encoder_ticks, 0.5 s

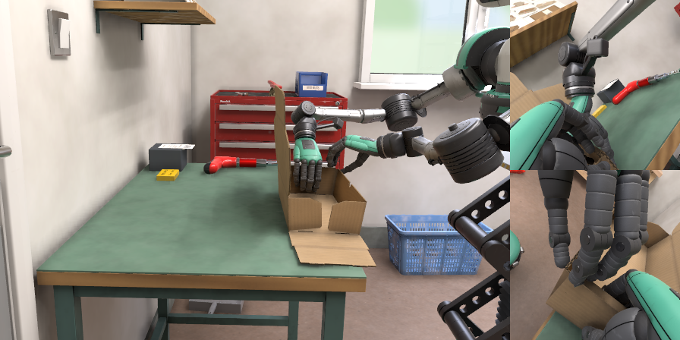R joints 56 32 -48 73 87 -82 -73, 531 -134 804, 1 -1 -100, -14 99 -1, 3, tips 16 37 123, 21 56 124, 3 55 125, -13 55 121, -28 54 109. L joints 65 21 -95 112 -19 -65 86, 460 -136 865, 53 -28 -80, -70 39 -60, 17, tips 15 -31 125, 21 -63 126, 4 -63 125, -12 -64 122, -28 -65 109. Torso joints 234. Base. Camera 624 1189 1152, 5 -97 -22, -100 -6 2
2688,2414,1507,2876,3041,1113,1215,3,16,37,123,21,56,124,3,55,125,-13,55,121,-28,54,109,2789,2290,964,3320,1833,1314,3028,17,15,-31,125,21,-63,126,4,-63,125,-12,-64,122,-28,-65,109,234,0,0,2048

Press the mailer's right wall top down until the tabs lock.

2689,2413,1507,2875,3040,1115,1216,0,18,69,107,20,40,117,5,43,119,-12,52,119,-28,54,109,2797,2287,978,3338,1881,1291,3001,25,15,-20,124,21,-73,125,5,-58,121,-12,-72,122,-27,-74,109,233,0,0,2048
